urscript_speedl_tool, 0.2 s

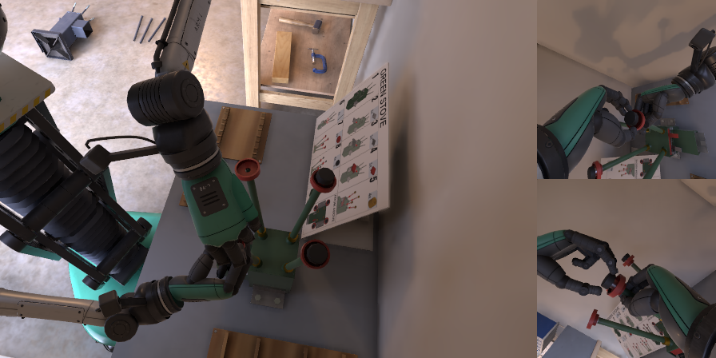R -39 536 194, 47 -18 86, 87 -8 -49, 0, tips 16 47 121, 23 53 125, 6 44 122, -10 43 56, -22 42 51. L -50 478 175, 16 98 12, -35 -5 94, 30, tips 15 -24 124, 24 -70 125, 7 -69 125, -10 -41 64, -22 -40 58. Base. Camera 883, 2 87 49, 100 -2 0

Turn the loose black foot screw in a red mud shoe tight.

speedl(in_tool([0.000, 0.000, 0.000, 0.00, 0.00, 0.00]), a=5) # right
rq_move(255) # right
set_thumb([0.000, 0.000, 0.000]) # right
set_index([0.000, 0.000, 0.000]) # right
set_middle([0.000, 0.000, 0.000]) # right
set_ring([0.000, 0.000, 0.000]) # right
set_little([0.000, 0.000, 0.000]) # right
speedl(in_tool([0.002, 0.002, 0.002, -0.02, 0.00, -2.05]), a=5) # left
rq_move(175) # left
set_thumb([0.000, 0.000, 0.000]) # left
set_index([0.000, 0.000, 0.000]) # left
set_middle([0.000, 0.000, 0.000]) # left
set_ring([0.000, 0.000, 0.000]) # left
set_little([0.000, 0.000, 0.000]) # left
set_base([0.000, 0.000, 0.00])
